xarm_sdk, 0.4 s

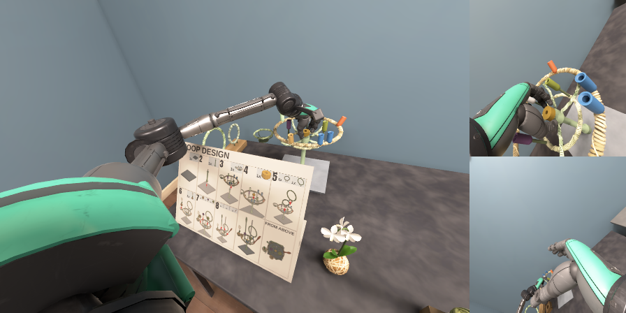R 471 -223 535, 12 99 4, 99 -12 -5, 96, tips 15 -12 123, 21 106 124, 4 106 125, -13 107 122, -28 104 102. L 682 330 202, 22 13 -97, -97 17 -20, 32, tips 16 -23 125, 24 -69 125, 6 -71 126, -10 -42 58, -22 -41 52. Base. Head 48 28. Camera 152 68 522, 48 66 -57, 73 -67 -15
right.set_servo_cartesian([470.9, -222.7, 535.0, -50.8, -86.3, -46.1])
right.set_gripper_position(850)
right.move_thumb(15.0, -12.0, 123.1)
right.move_index(21.1, 105.6, 124.2)
right.move_middle(4.0, 106.3, 125.3)
right.move_ring(-12.5, 106.7, 121.6)
right.move_little(-28.1, 104.4, 102.2)
left.set_servo_cartesian([682.0, 330.3, 202.1, -168.5, 9.2, -98.1])
left.set_gripper_position(285)
left.move_thumb(15.9, -23.0, 124.6)
left.move_index(24.0, -68.9, 124.8)
left.move_middle(6.2, -71.5, 125.5)
left.move_ring(-9.9, -42.2, 57.5)
left.move_little(-21.8, -41.3, 51.9)
base.move(0.0, 0.0, 0.0)
head.move(48.3, 27.6)

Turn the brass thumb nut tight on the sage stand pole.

right.set_servo_cartesian([471.2, -222.6, 534.9, -51.1, -86.3, -45.8])
left.set_servo_cartesian([685.5, 331.4, 202.3, -168.5, 9.0, -50.3])
left.set_gripper_position(323)
left.move_thumb(15.5, -20.8, 124.6)
left.move_index(24.0, -72.3, 125.8)
left.move_middle(6.2, -73.1, 125.2)
left.move_ring(-9.9, -41.5, 63.7)
left.move_little(-20.7, -39.4, 57.2)
head.move(48.2, 27.5)
